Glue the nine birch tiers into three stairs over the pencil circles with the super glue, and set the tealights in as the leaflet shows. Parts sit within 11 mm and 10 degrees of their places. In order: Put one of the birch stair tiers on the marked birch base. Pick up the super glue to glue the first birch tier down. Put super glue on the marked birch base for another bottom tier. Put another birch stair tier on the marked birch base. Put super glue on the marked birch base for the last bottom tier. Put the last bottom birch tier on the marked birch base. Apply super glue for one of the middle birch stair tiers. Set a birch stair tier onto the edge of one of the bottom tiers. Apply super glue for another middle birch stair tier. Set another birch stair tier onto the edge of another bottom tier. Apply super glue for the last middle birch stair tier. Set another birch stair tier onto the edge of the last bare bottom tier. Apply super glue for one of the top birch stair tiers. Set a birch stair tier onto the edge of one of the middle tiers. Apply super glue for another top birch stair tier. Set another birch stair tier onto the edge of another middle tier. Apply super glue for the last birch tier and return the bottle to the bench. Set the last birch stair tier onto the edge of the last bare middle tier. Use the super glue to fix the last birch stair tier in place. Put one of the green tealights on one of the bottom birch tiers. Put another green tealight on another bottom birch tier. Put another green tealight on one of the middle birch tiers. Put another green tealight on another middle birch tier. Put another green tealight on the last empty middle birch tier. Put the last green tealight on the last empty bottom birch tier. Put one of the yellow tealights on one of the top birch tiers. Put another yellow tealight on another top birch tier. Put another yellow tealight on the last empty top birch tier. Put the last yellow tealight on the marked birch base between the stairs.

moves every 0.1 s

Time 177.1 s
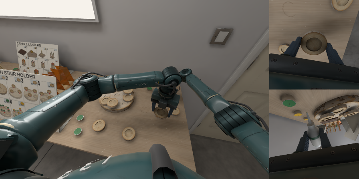C542 R525602386418548532464500407028e578568294 L532606327501600500590499457069e458559320 E512542

B502506500
B504506500
B509511500
B514520500
B519527501
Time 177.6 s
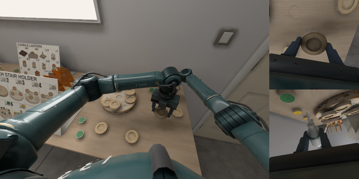C542 R525602386418548532464500407028e577568294 L532606327500600500590500457069e457559321 E512542

B522532501
B524533501
B524533500
B522530500
B518525500
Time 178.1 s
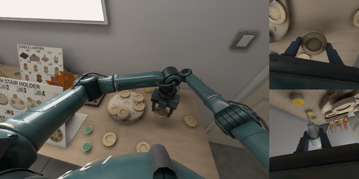C542 R525602386418548532464500407028e576568295 L532606327500600500590500457069e456559322 E512542

B513519501
B507511501
hold
hold
hold
